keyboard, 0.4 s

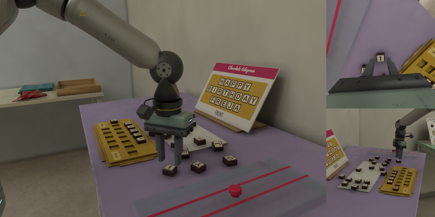R 5 278 524, 0 100 0, -87 0 49, 36. Camera 322, -1 27 96, 100 4 0

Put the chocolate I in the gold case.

> f19 s1 e1 x1
